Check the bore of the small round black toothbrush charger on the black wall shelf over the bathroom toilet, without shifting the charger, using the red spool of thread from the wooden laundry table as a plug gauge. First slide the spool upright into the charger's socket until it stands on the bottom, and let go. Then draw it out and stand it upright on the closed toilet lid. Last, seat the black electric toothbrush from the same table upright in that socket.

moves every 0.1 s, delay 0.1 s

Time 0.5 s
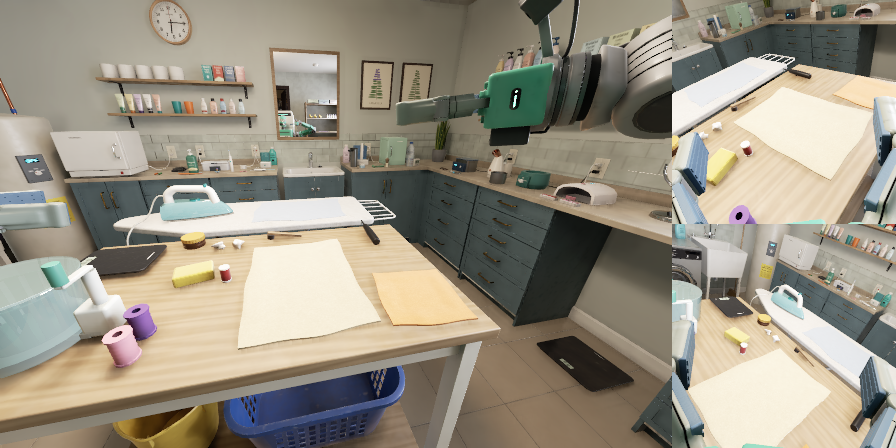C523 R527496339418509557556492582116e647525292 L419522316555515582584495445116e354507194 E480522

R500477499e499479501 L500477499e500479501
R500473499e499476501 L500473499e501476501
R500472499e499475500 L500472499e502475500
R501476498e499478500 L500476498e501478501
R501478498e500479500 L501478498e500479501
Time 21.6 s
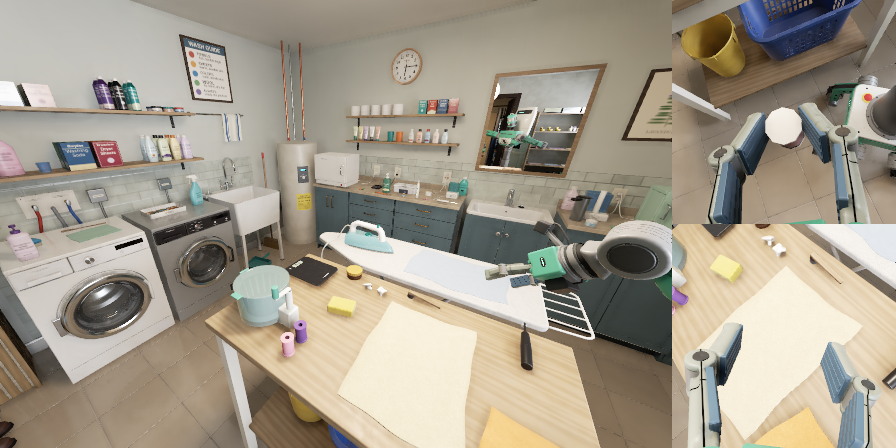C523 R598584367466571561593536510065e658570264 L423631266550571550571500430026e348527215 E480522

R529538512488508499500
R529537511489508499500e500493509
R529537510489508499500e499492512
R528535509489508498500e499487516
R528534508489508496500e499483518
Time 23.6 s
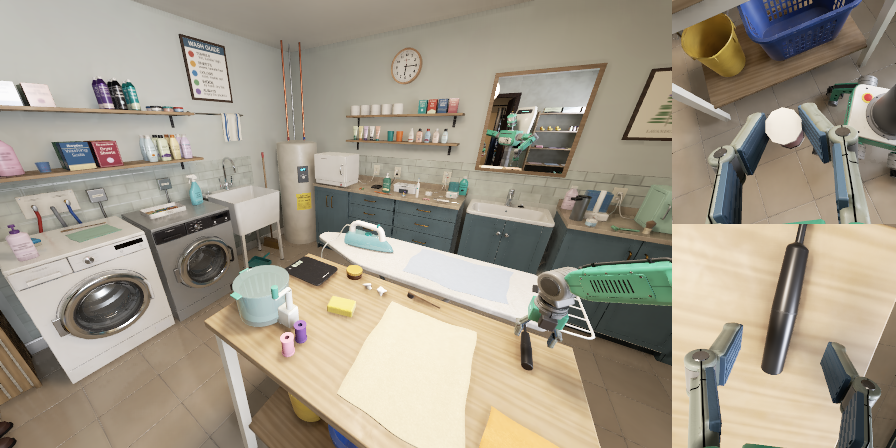C523 R646645383509598515583500445065e641543305 L423631266549571550571500430026e348527214 E480522

hold
R499497498
R499495497
hold
hold
hold
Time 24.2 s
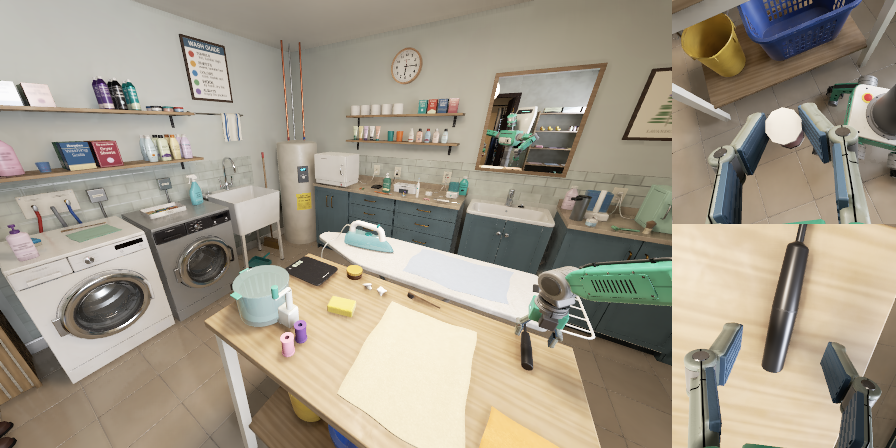C523 R646644383509598515584500445065e642543304 L423631266550571550571500430026e348527214 E480522

R500507500
R501517502500499499500
R501521503
R501520503
R501518502500500500500
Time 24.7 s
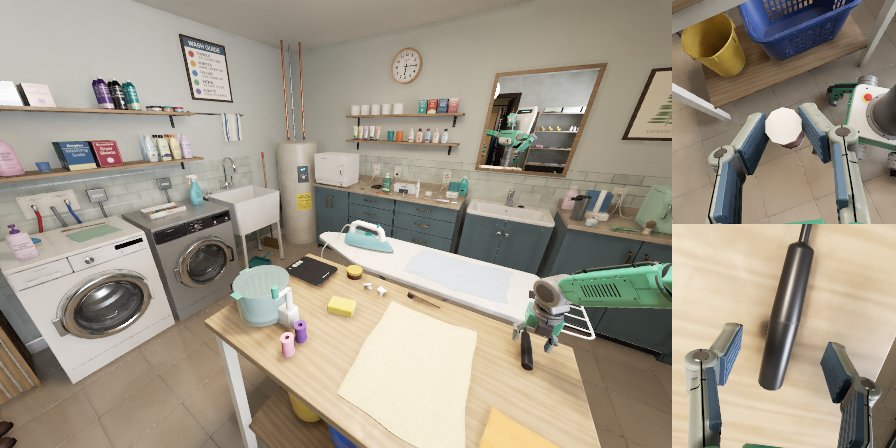C523 R647652384510598514584499446065e638545309 L423631266549571550571500430026e348527214 E480522

R501517501
R501515501
R501513500
R500506500
R499500499
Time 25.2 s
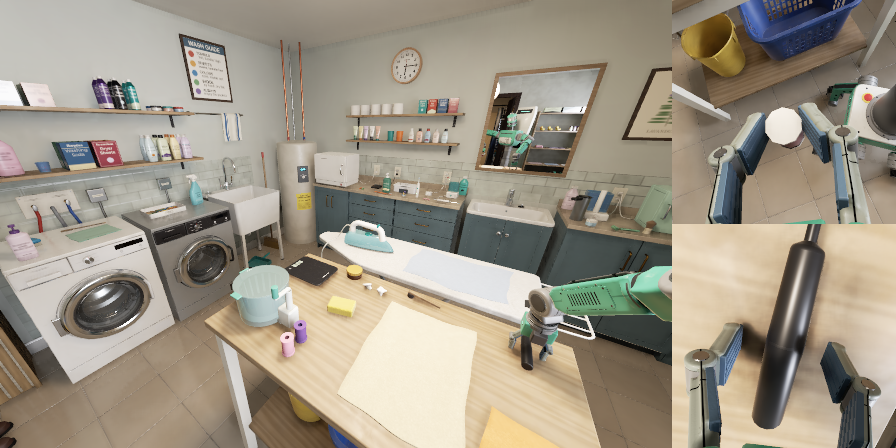C523 R647662386510599514584499446065e633552314 L423631266549571550571500430026e348527214 E480522

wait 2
R500497498500500500460
R500498498500500500460
R499498499500500500460
hold
R499497498500500500460
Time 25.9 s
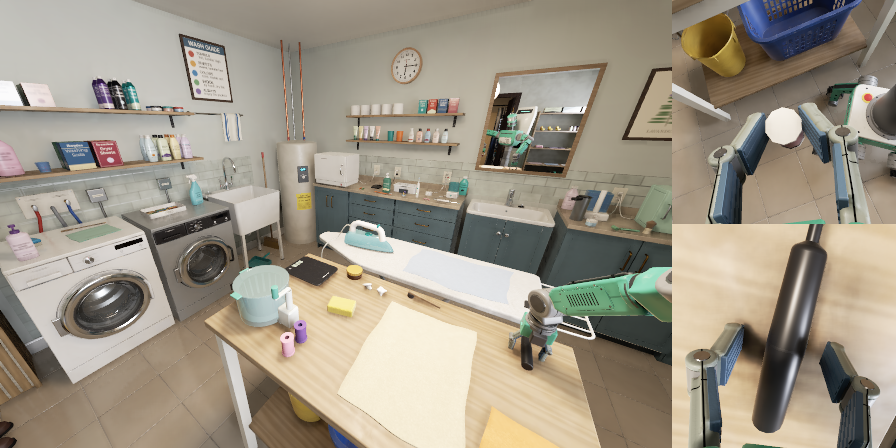C523 R647662386510599514584500446056e632552314 L423631266549571550571500430026e348527214 E480522

R500497498500500500460
R500497498501500500474
hold
R499496498
R497488496
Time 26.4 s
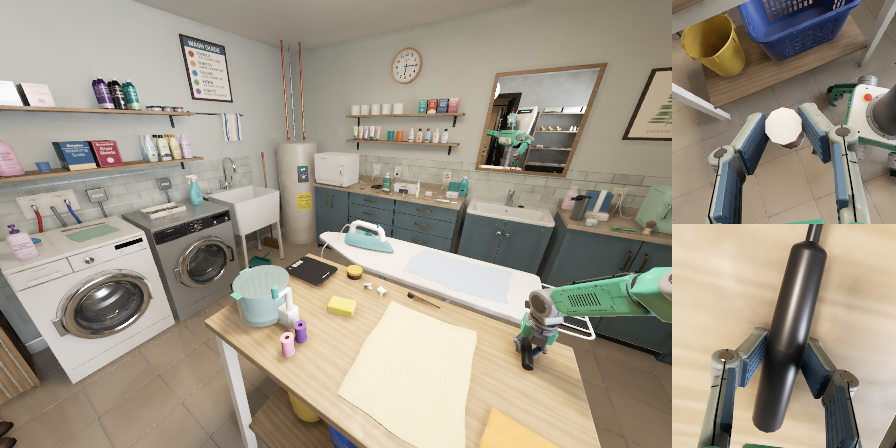C523 R647662386509598515584500446025e633552314 L423631266549571550571500430026e348527214 E480522

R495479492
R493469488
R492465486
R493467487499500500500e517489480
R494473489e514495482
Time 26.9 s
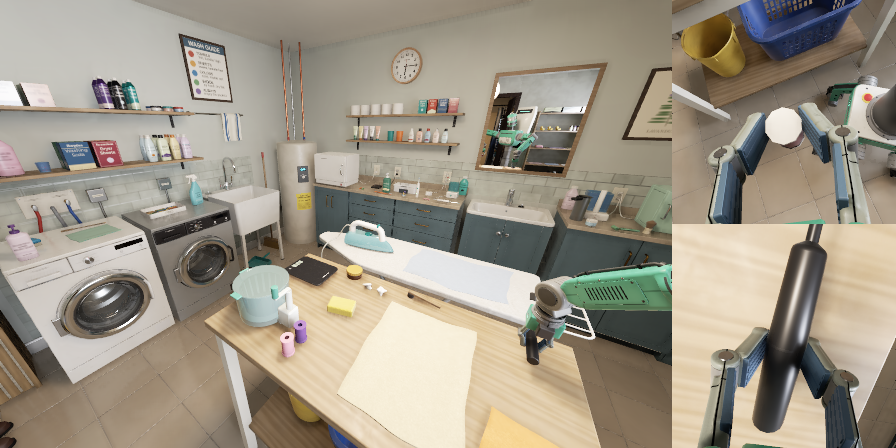C523 R645649381510598515584500446025e639544307 L423631266550571550571500430026e348527214 E480522

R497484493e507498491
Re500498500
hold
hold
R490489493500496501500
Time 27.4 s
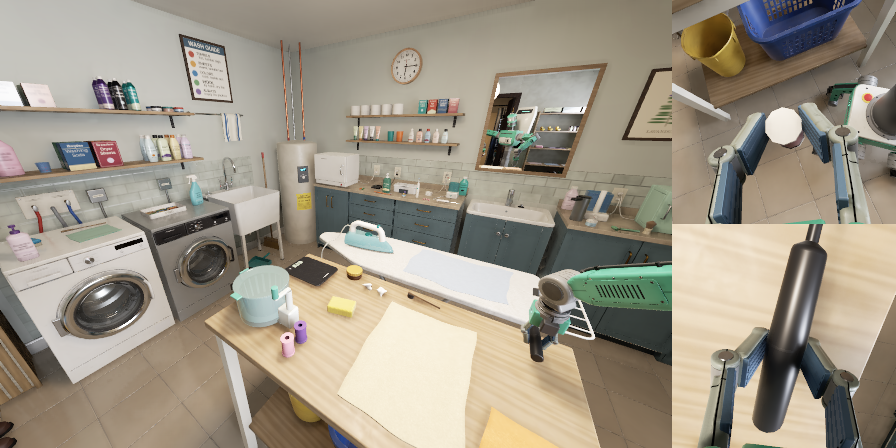C523 R644645379510599514584499446025e644542302 L423631266549571550571500430026e348528214 E480522

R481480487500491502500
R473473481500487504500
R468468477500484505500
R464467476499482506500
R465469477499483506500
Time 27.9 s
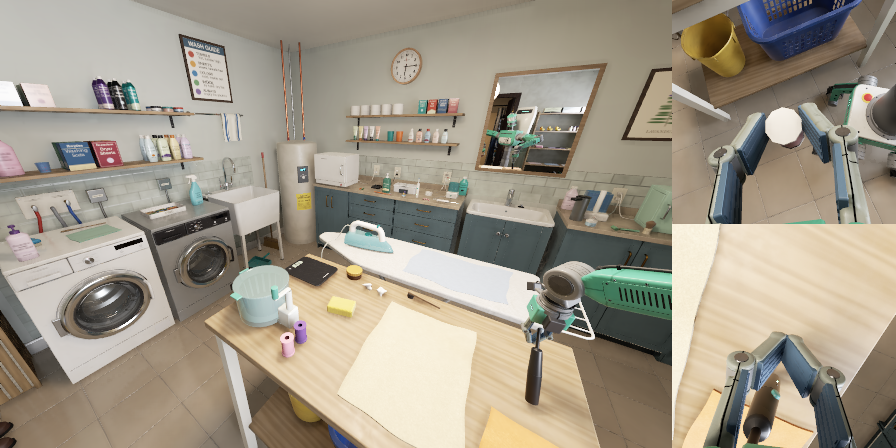C523 R631633372500599516594505465000e652548288 L423631266550571550571500430026e347528214 E480522

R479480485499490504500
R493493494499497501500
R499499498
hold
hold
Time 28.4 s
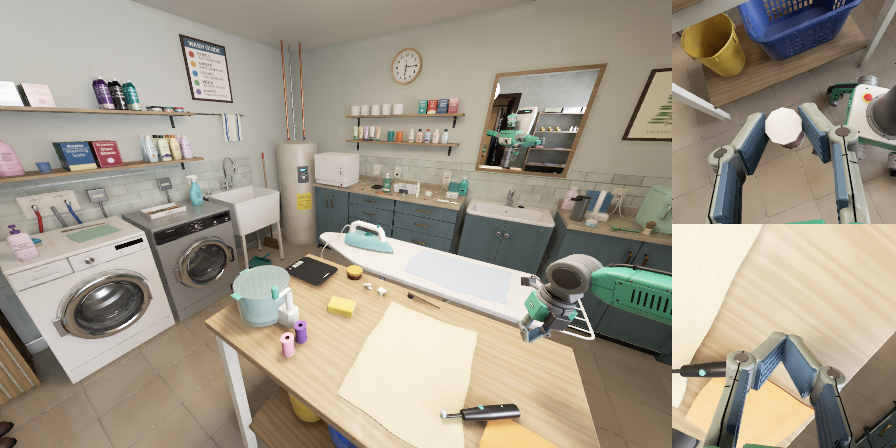C523 R624627367495599514597509477000e655556281 L423631266550571550571500430026e348528214 E480522

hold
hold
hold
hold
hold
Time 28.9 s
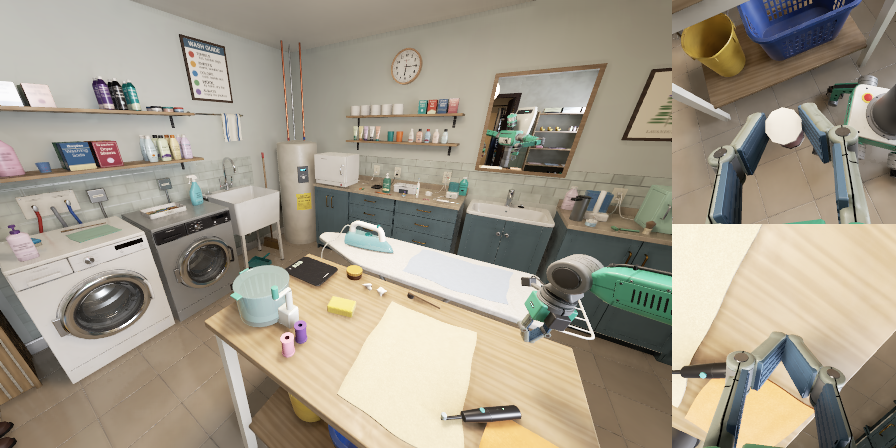C523 R624627367494599514597509477000e655556281 L423631266550571550571500430026e348528215 E480522

hold
R497499497500509500540
R495500495500520499540
R494502492500529499540
R492503491500536499540
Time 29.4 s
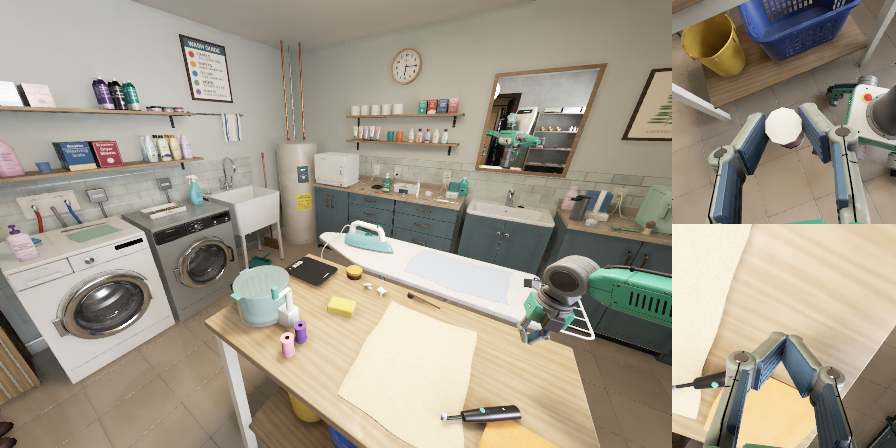C523 R623627366498599515590508458000e655556281 L423631266549571550571500430026e348528214 E480522

R491503490500540499540
R491503490499541499540
R491504490499542500525
R491504490500542499500
R491503489500542499500
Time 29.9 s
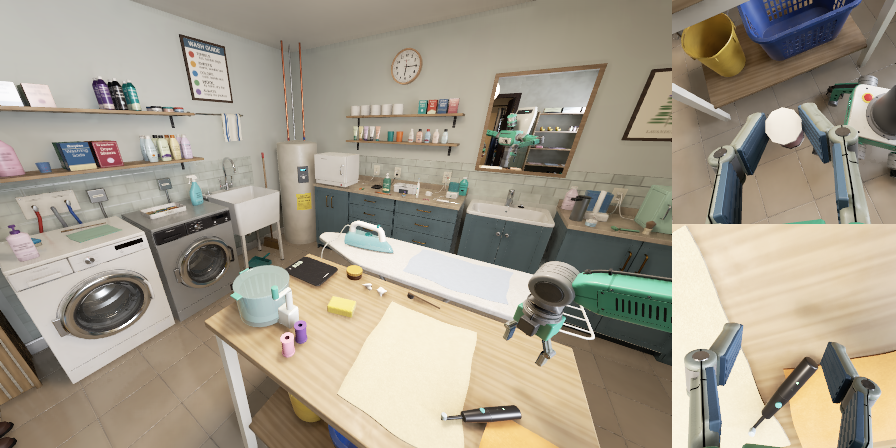C523 R619631361509599511537507407065e654552284 L423631266549571550571500430026e348528215 E480522

R491503489499542500500
R491503489499542501500
R491504489499542501500
R490504490499542500500
R490503490499542500500
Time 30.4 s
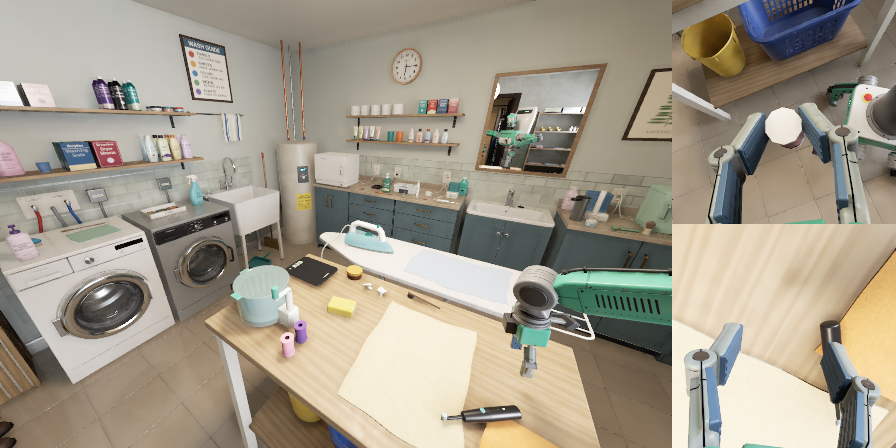C523 R614634356514599500461505408065e650544292 L423631266549571550571500430026e348528215 E480522

R490503490499542500500
R491504489500542501500
R491503490500542501500
R490503489500542501500
R490503490500542501500
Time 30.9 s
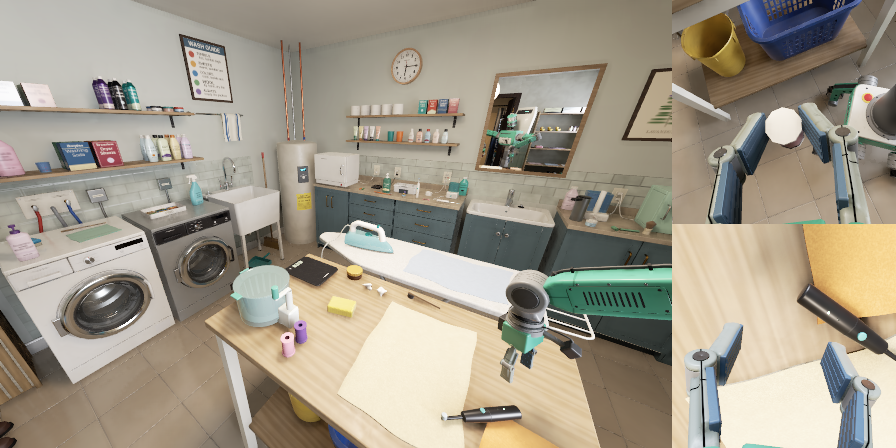C523 R609637351508599489407504464065e647541297 L423631266550571550571500430026e348528215 E480522

R490504490499542501500e502505498
R490504490499542501500
R490504490500542501500
R490503490501542501500
R490503490501542501500
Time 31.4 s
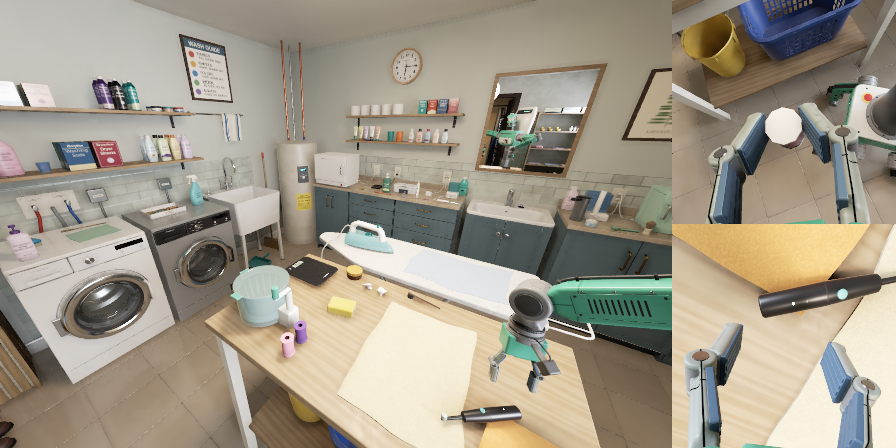C523 R604640347496599487409502541065e649543295 L423631266550571550571500430026e348528215 E480522

R490504490501541501500
R491504490500541500500
R491504491500541501500
R491503492501538501500
R493502493501531500500
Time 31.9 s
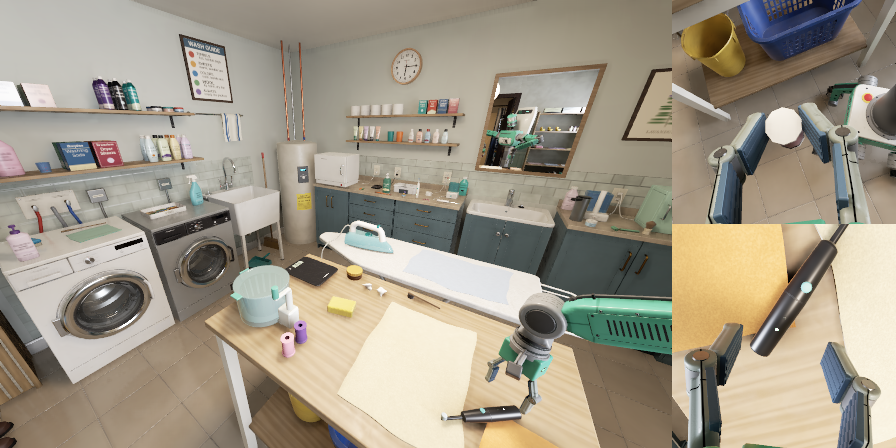C523 R599643342487599494463501593065e653550287 L423631266550571550571500430026e348528215 E480522

R494501494501523500500
R497500496500513500500
hold
hold
hold
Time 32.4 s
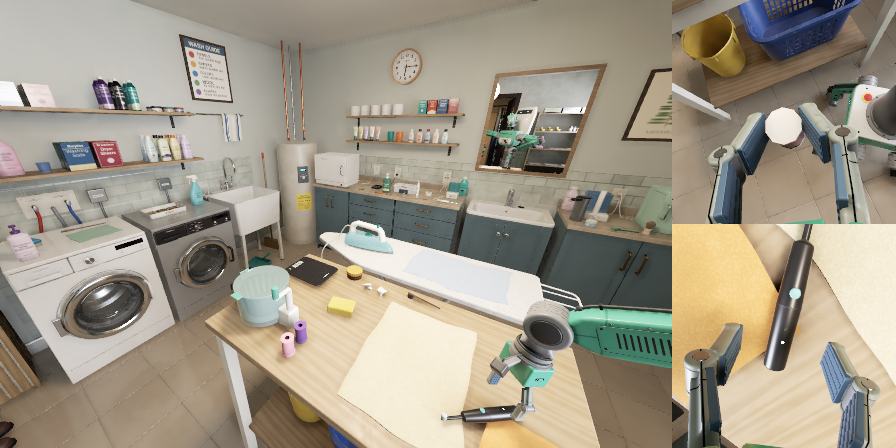C523 R597644341486599498491500600065e654553284 L423631266550571550571500430026e348528215 E480522

R498507499500500502500
R497517499501500503500
R496521499501500502500
R496520499500500502500
R496518498
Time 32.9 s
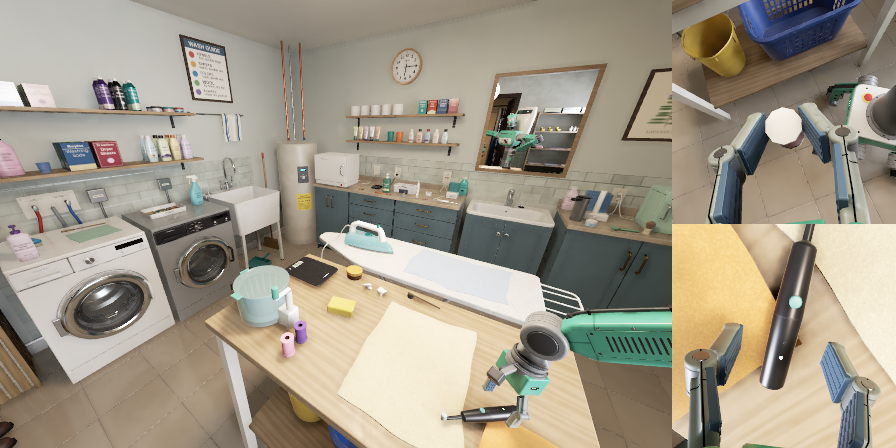C523 R596652341483599499491500600065e652548290 L423631266549571550571500430026e348528215 E480522

R496517498
R496515498
R497512498
R498506498
R499501499
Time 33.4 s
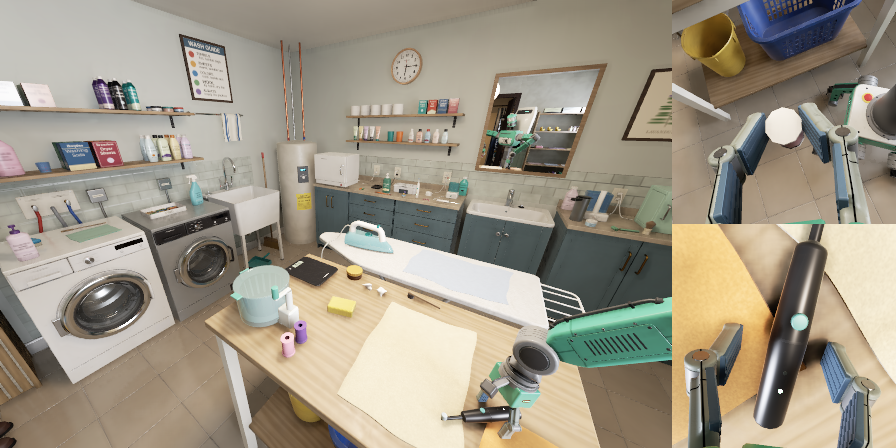C523 R594661340482598498490500600065e645544301 L423631266549571550571500430026e348528215 E480522

R500498499
hold
R500498498500500500460
R499498499500500500460
R499498499500500500460
hold
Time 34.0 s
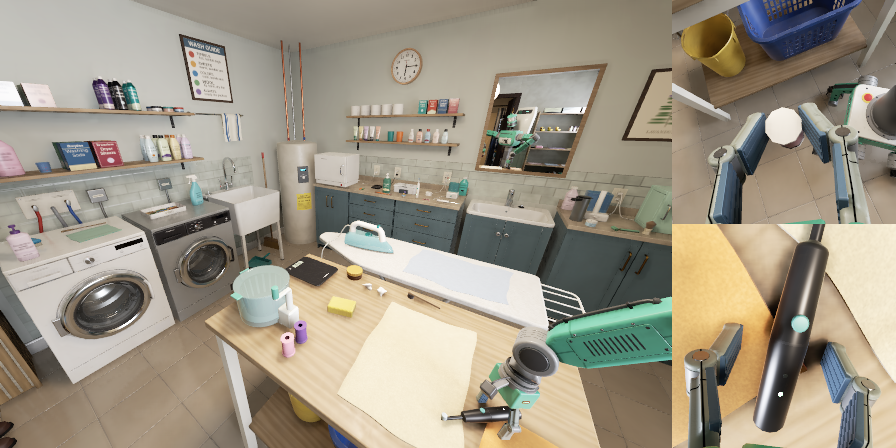C523 R594661340482598498491500600065e644544302 L423631266550571550571500430026e348528215 E480522

hold
R500498498501500500460
R500498499501500500468
hold
R500497498
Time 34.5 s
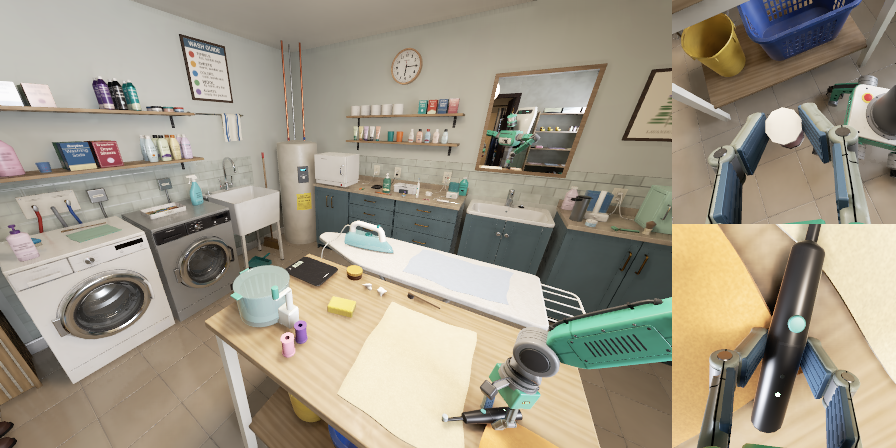C523 R594661340482598499491499600027e644544302 L423631266550571550571500430026e348528215 E480522

R499489495e506502491
R498479491e514505477
R497470487e522515465
R496466485e523528455
R496468486e517531459
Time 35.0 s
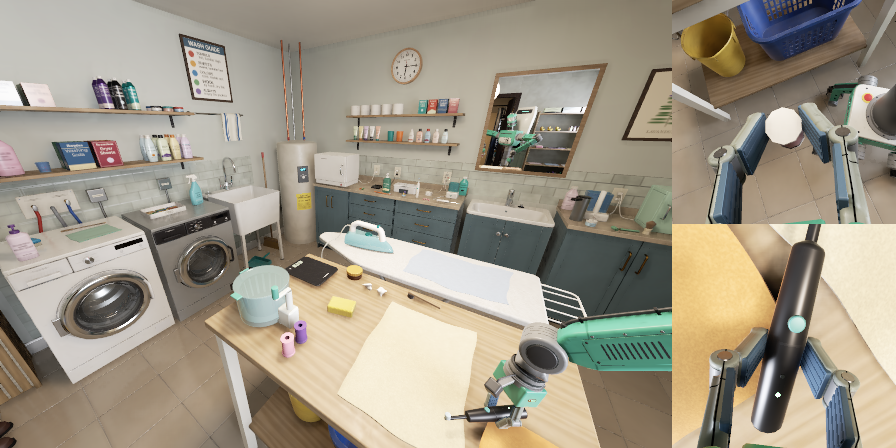C523 R594654337482598499490499600027e651548291 L423632266550571550571500430026e348528214 E480522

R496474488e509526470
R498484493499500499500e503515486
Re500503499
hold
hold
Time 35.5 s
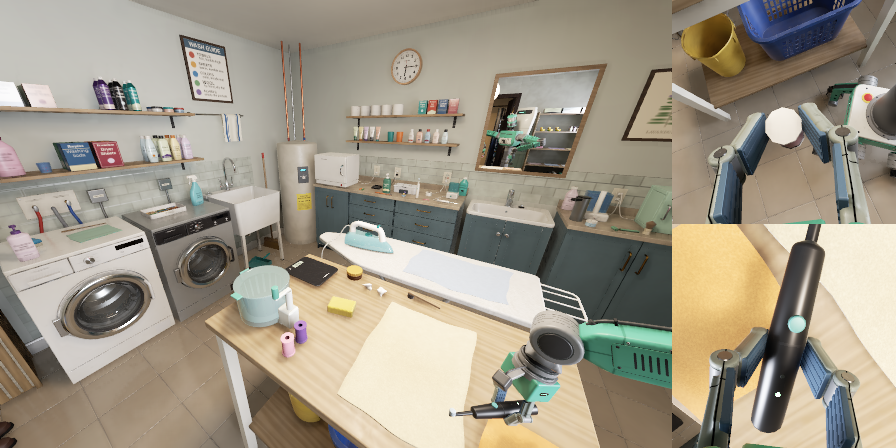C523 R593643333483598499491500600027e656559277 L423631266549571550571500430026e348528215 E480522

R491491496499499505500
R483484494497497509500
R476477492496496513500
R470473491495495515500
R466471490495495517500
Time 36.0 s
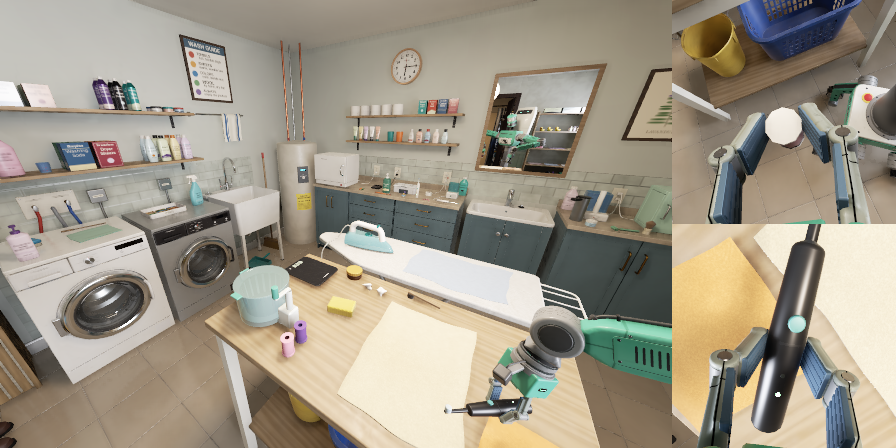C523 R586638332471596494487502599027e657561275 L423631266549571550571500430026e348528215 E480522

R464470490494495517500
R463469489493495517500
R461469489494495516500
R459469488494495515500
R458469487494495514500
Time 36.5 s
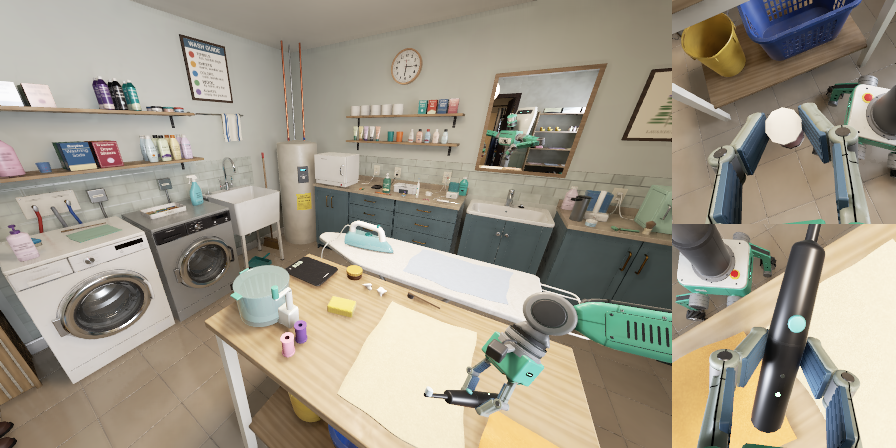C523 R567623326446582480476508597027e655556280 L423631266549571550571500430026e348528215 E480522

R457469486493496513500
R456470486494497511500
R455471485495497509500
R455472484495498508500
R454472483495498507500
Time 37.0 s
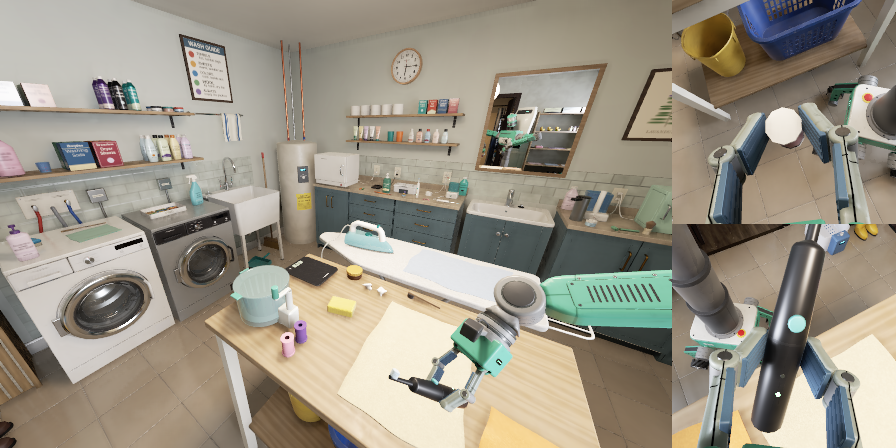C523 R544607319432565467466513593027e647538297 L423631266549571550571500430026e348528215 E480522

R455473482496499506500
R454474481497500505500
R455475481497501503500
R455475480e468481525
R455476479499502501500
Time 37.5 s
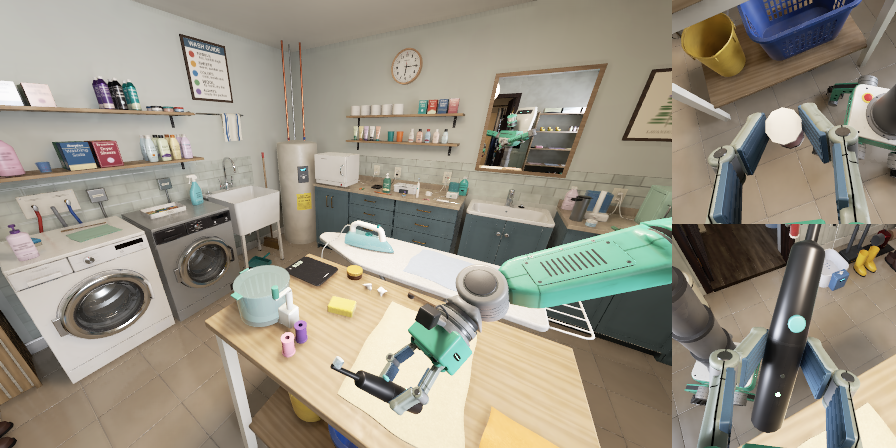C523 R519594310427557461464517592027e632525312 L423631266549571550571500430026e348527215 E480522

R456476478500504500500
R457477477501505499500
R459477476503506498500
R460478475503506497500
R462478474504507497500
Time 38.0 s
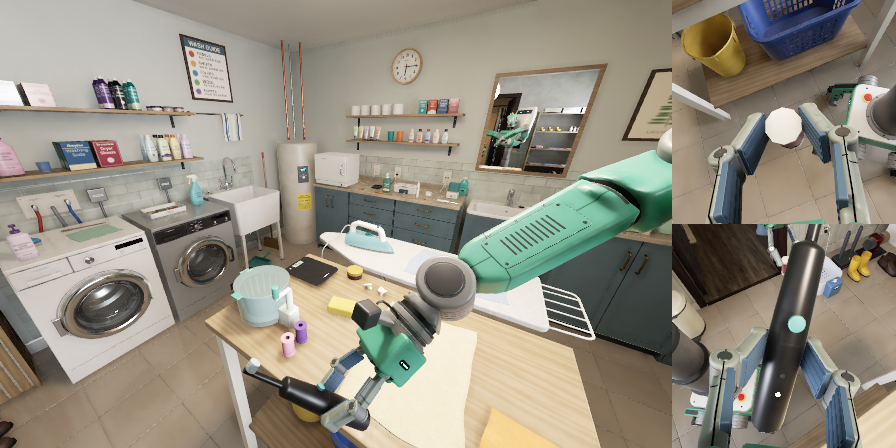C523 R496582298426559467470516594027e609508320 L423631266549571550571500430026e348528215 E480522

R463479474505508496500
R465480474507509496500
R467481474507509496500
R471482475507509496500
R475484477507508496500
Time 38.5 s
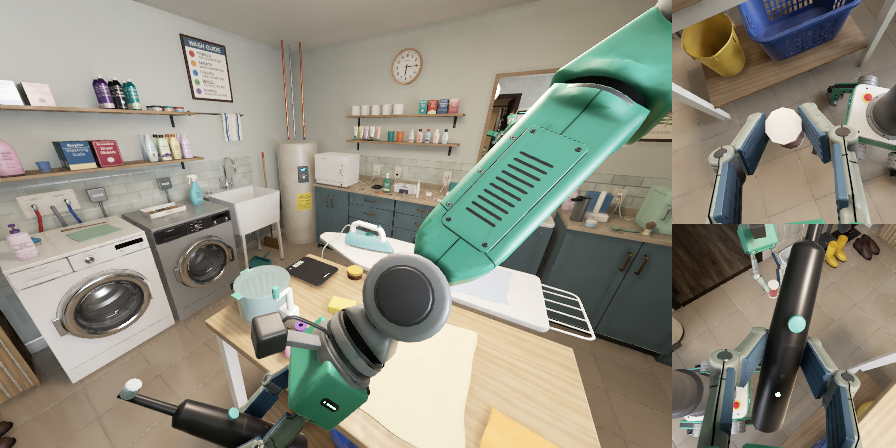C523 R477572285428567484486508599027e577478307 L423631266550571550571500430026e349528215 E480522

R481487482506506497500
R488490488504504498500
R496495494
hold
R503498501
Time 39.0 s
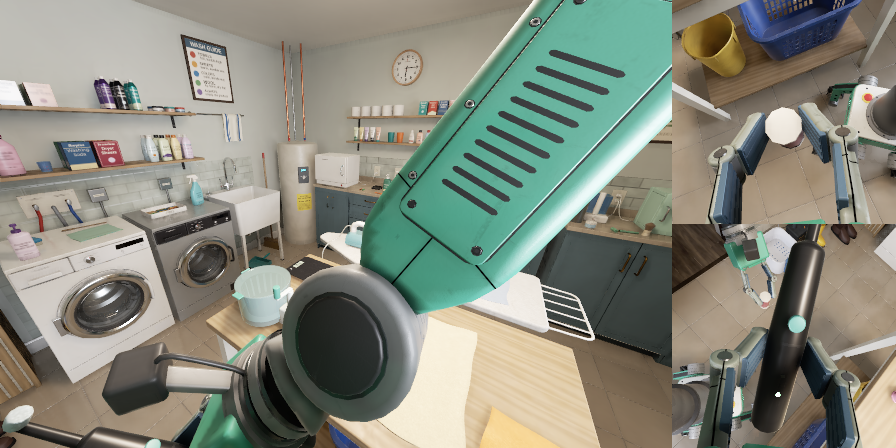C522 R467567277431572497496500600027e562465286 L424632267550571551571500430026e350528216 E480522

hold
E502500
E514500
E537501
R501499499500501500500 E568501
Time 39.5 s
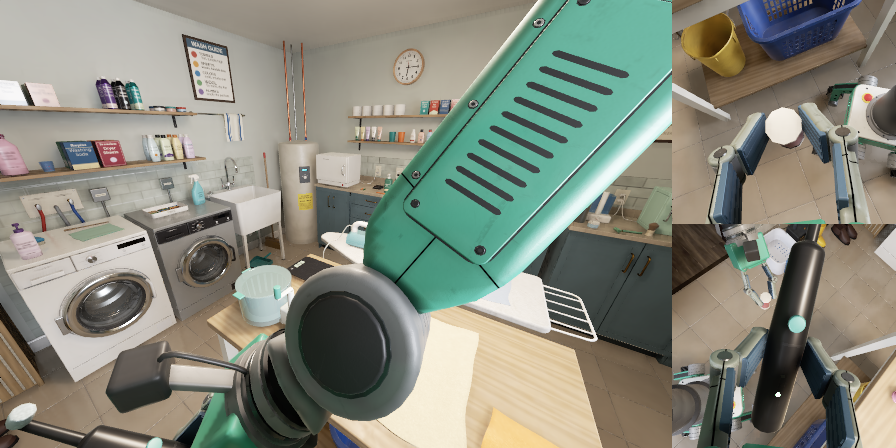C523 R468567278430572498497500600027e563465285 L424631267550571550570500429026e349527218 E481522

E599502
E625502
E645503
E657503
E660503
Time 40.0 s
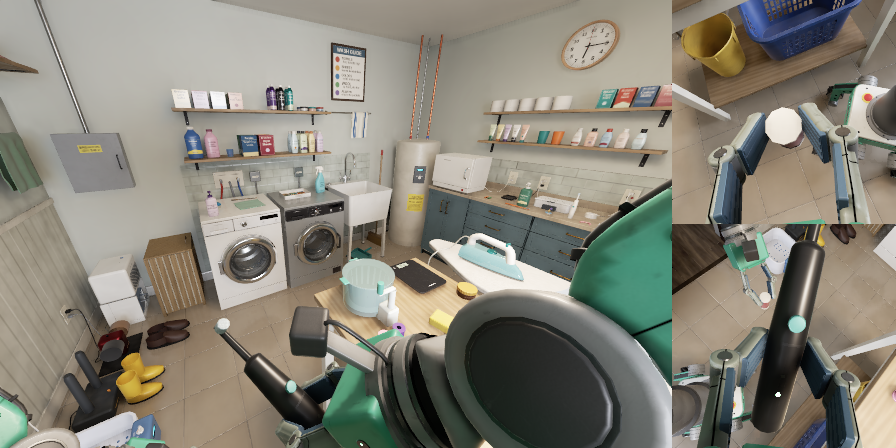C523 R497567288439572533548500588027e582464246 L455631301568571518525500403026e365527296 E511523

E654503
E640502
E617502
E588501
R500498498 E554501
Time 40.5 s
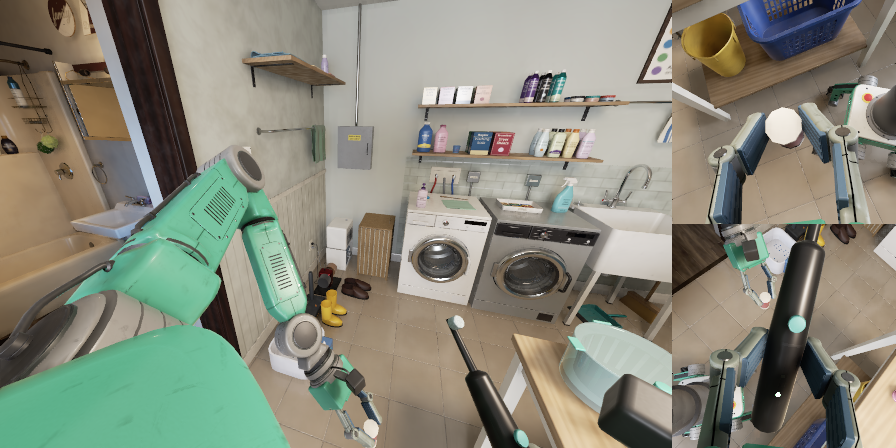C524 R542566272482572567597500526027e571464182 L521631312560571463448500415026e455527374 E557524

hold
hold
hold
hold
hold
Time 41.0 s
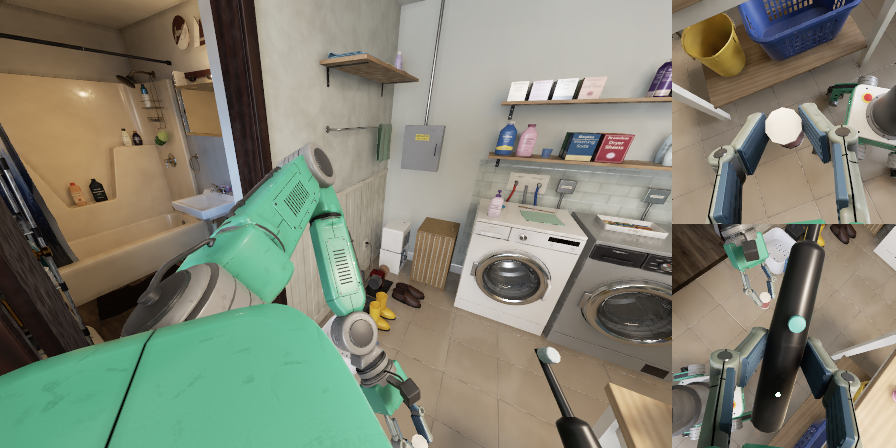C524 R549566264495572569600500508027e561464170 L537631307552571452433500426026e483527380 E568524

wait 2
B501504502
B504512506
B508522511
B511532516
B514542521
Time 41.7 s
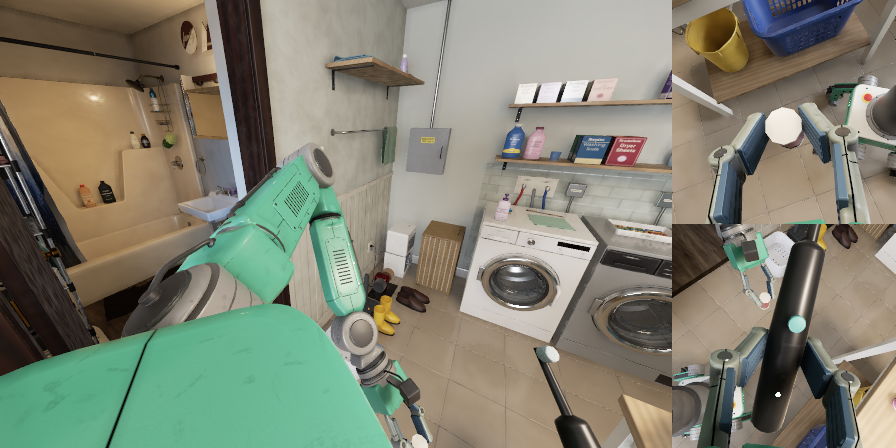C524 R549566265494571570600500508027e560464172 L536630309552571453433501426026e483527382 E568524

B517550525
B519555528
B520559530
B520561532
B521562533
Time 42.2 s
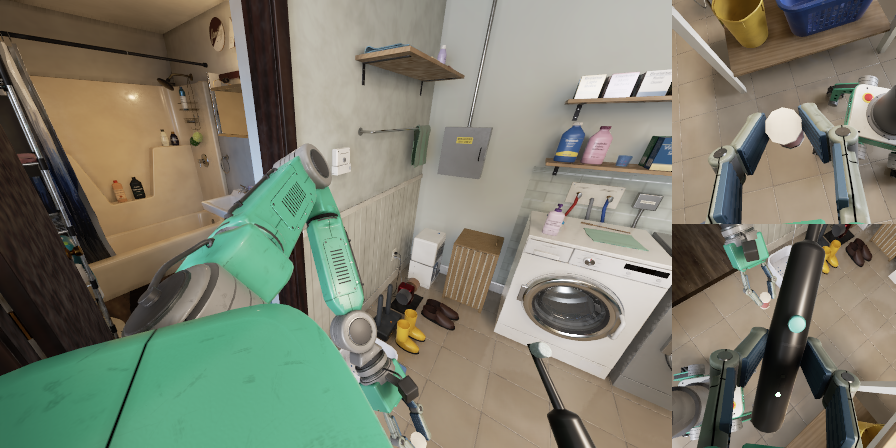C524 R549566265495572569600500508027e559464168 L536631308552571452433500426026e482528378 E568524

B521563532
B521562531
B519558530
B517552527
B515546524
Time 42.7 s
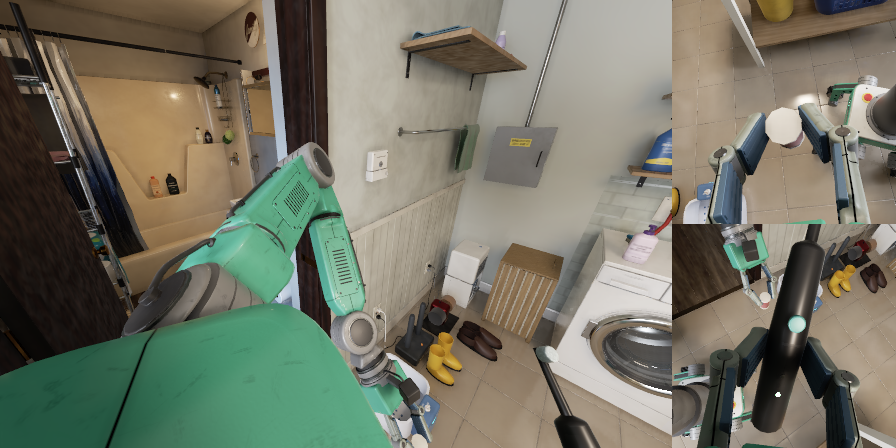C524 R549566264494572569600500508027e560464166 L537631307552570452433500426026e484527376 E568524

B513538520
B510529515
B507520510
B504509505
B502504502
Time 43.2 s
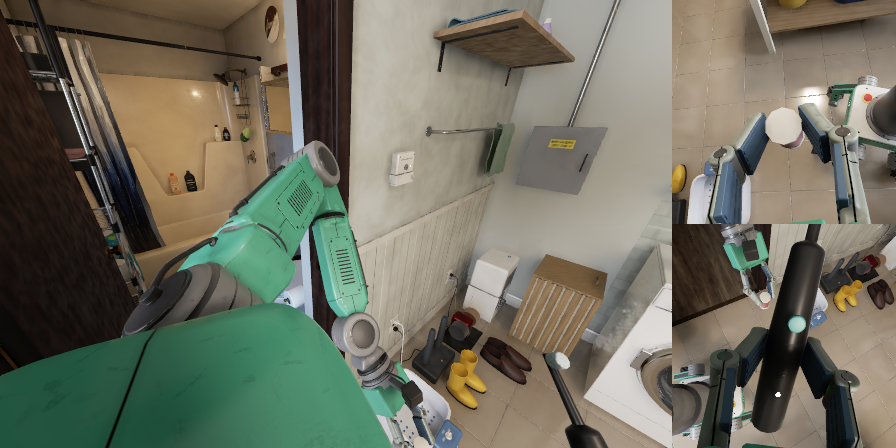C525 R550566262495572569600500508027e562464165 L537631305552570452433500426026e487526375 E568524

B501507502
B501515504
B502522506
B504530508
B505536510
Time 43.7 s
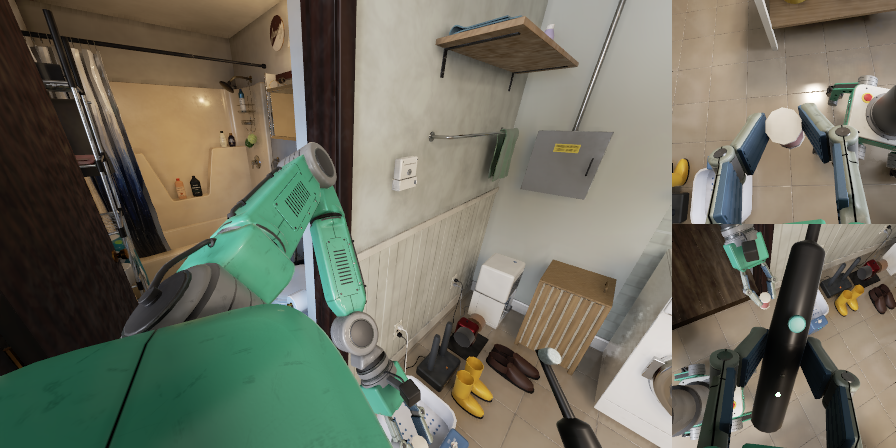C524 R549566265494571570600501508027e560464172 L536631308552571453433500426026e483527381 E568524

B505542512
B505546513
B506550514
B507554516
B507560518
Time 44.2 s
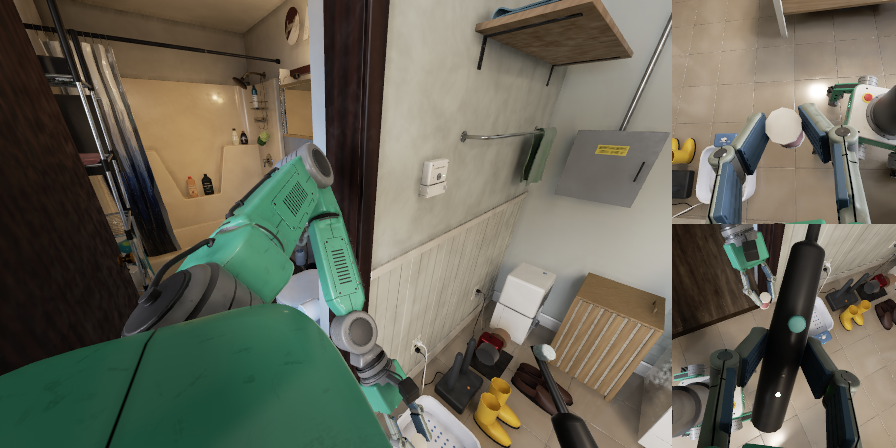C524 R549566265495572569600500508027e561464169 L537631308552571452433500426026e483527378 E568524

B507563519
B508567519
B508570520
B508572521
B508572521
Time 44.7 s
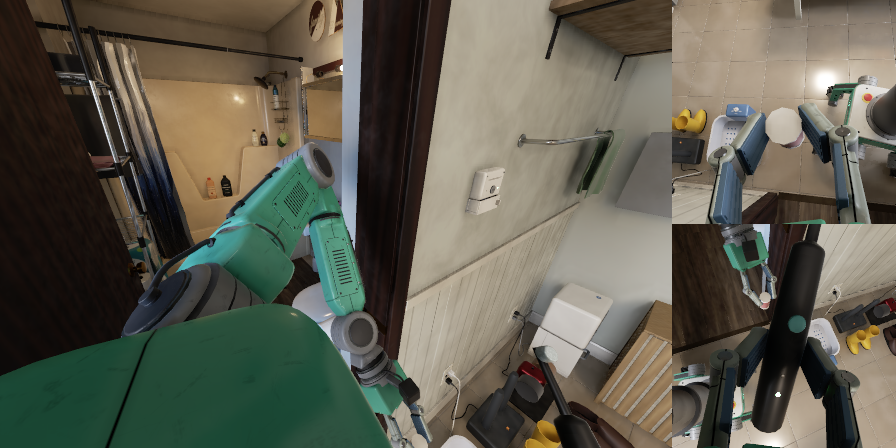C524 R549566265494572570600500508027e561464167 L536631308552571453433500426026e484527377 E568524

B509572521
B509572521
B508571520
B507569520
B507566520
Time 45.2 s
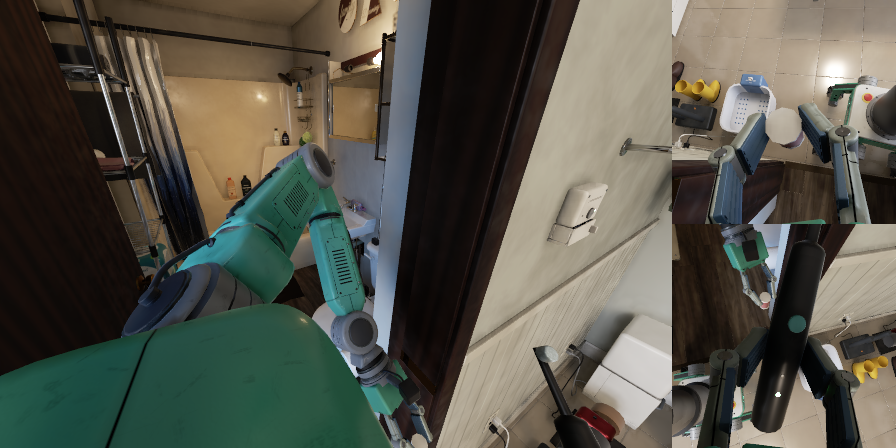C524 R549566264495572569600500508027e561464166 L537631307552571452433500426026e484527376 E568524

B508564519
B508560517
B507556516
B506552515
B505546513
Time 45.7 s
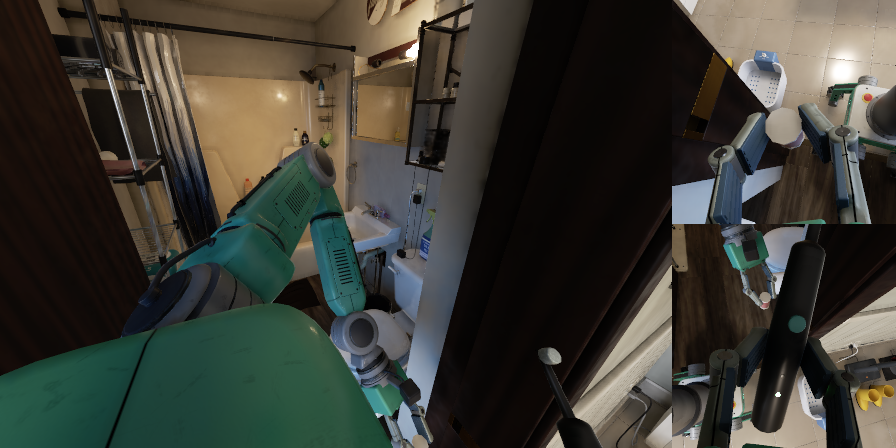C524 R549566264495572569600500508027e561464166 L537631307552571452433500426026e485527377 E568524

B505540512
B504534510
B503528508
B503520506
B502513504
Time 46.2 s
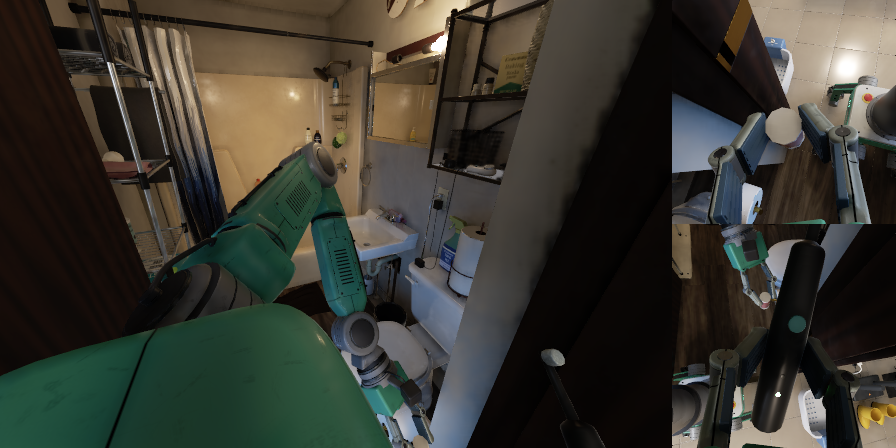C525 R550566263495572569600500508027e562464166 L537631306552570452433500426026e485527377 E568524

B501507502
hold
hold
hold
hold
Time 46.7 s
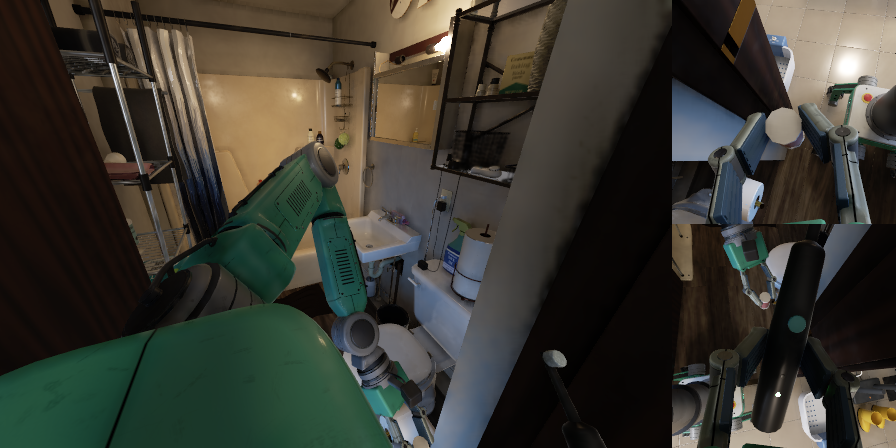C524 R550566263495572570600500508027e562464169 L537631306552571452433500426026e485526379 E568524

hold
hold
hold
hold
hold
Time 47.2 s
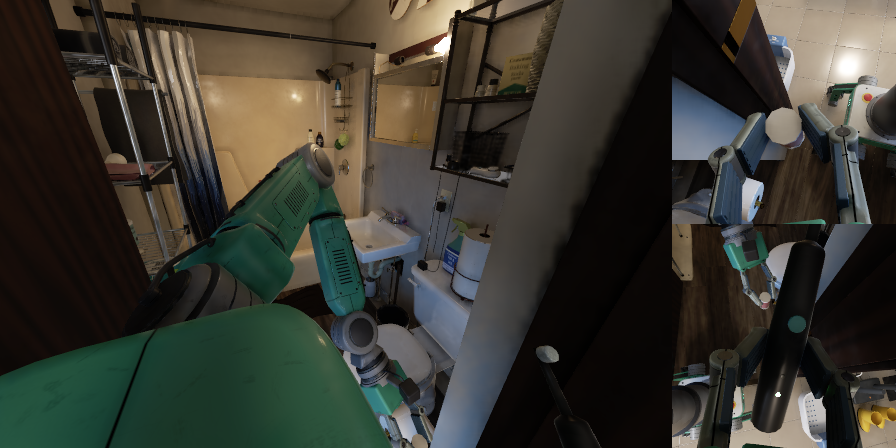C524 R549566264495572569600500508027e561464171 L537631307552571452433500426026e483527380 E568524

hold
B500503500
B501510499
B501520497
B501530496
B502539495
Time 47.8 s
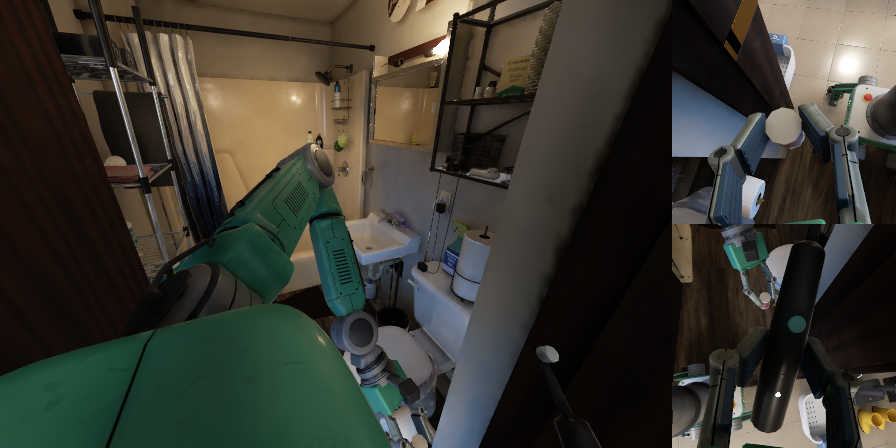C524 R549566265494571570600500508027e560464174 L536631308552571453433500426026e482527383 E568524

B503547494
B503555493
B504560492
B504564492
B504566492
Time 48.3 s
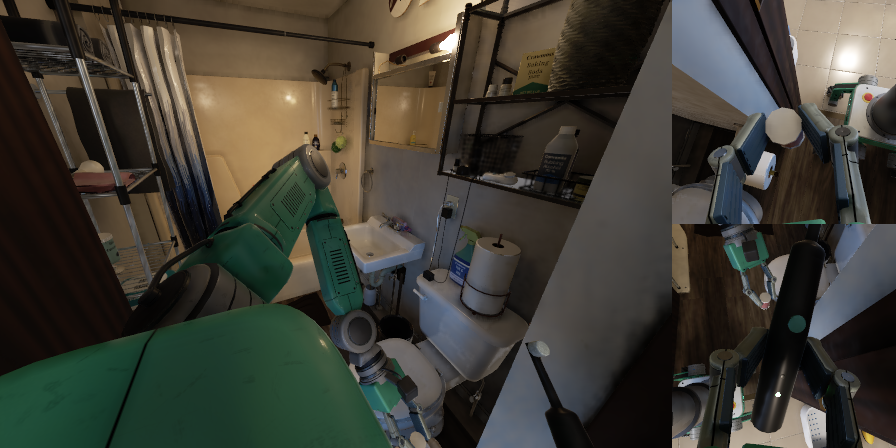C524 R549566266495572569600500508027e559464174 L536631309552571453433500426026e480528383 E568524

B504567491
B505567491
B504566492
B504564492
B504560492
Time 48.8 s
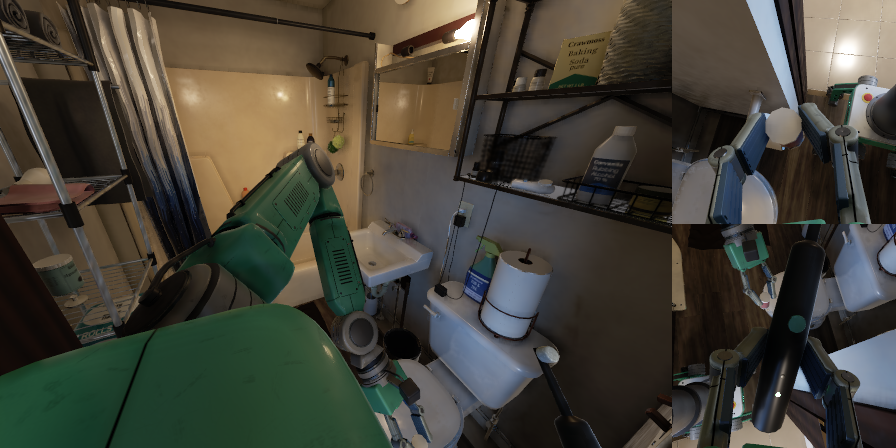C524 R549566264495572569600500508027e561464170 L537631307552571452433500426026e483527380 E568524

B503553493
B502545494
B502538495
B502529497
B501519498
